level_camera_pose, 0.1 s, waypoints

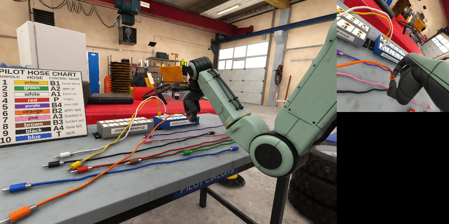R 111 171 744, 16 98 9, -12 -7 99, 2, tips 22 42 129, 25 70 132, 8 55 75, -14 52 67. Camera 1100, 1 18 98, 100 -4 0
R528543436516598509488493599002t500500500i500500500m500500500r500500500

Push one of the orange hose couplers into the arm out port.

R518539455486599505495494600000t504522488i503478486m500500499r500501499
